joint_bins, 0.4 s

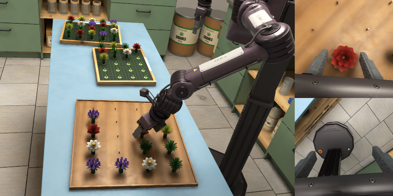R joints 148 26 -146 143 -39 16 -173, 307 -155 205, 0 0 -100, 0 -100 0, 110. L joints 82 117 -120 98 -33 14 52, 264 571 42, 39 -15 -91, -35 -94 0, 62. Torso joints 850. Base. Camera -7 1368 780, 27 -77 -57, -90 -42 14

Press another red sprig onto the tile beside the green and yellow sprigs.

128 128 128 128 128 128 128 255 128 128 128 128 128 128 128 79 128 128 128 128
